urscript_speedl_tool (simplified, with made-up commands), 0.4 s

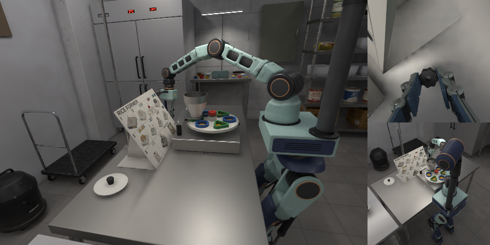R -121 441 1167, -8 99 -12, -84 0 54, 29. Base. Camera 502, -2 38 92, 100 6 0

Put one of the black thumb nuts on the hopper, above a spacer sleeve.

speedl(in_tool([0.033, -0.007, -0.192, 0.00, 0.00, 0.00]), a=5)
rq_move(255)
set_base([0.000, 0.000, 0.000])
